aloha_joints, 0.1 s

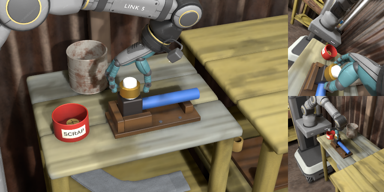R joints -6 44 -5 64 20 105 -154, 471 59 100, 1 0 -100, -90 44 -1, 56, tips 13 5 104, 20 73 105, 5 74 105. Torso joints 340. Base. Camera 214 -709 666, 29 76 -59, 94 -35 1
[-0.096, 0.768, -0.082, 1.126, 0.343, 1.825, -2.681, 0.69, 0.013, 0.005, 0.104, 0.020, 0.073, 0.105, 0.005, 0.074, 0.105, 0.340, 0.000, 0.000, 0.000]

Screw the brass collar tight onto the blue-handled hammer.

[-0.139, 0.827, 0.018, 1.029, 0.053, 1.934, -3.037, 0.69, 0.013, 0.005, 0.104, 0.020, 0.073, 0.105, 0.005, 0.074, 0.105, 0.341, 0.000, 0.000, 0.000]
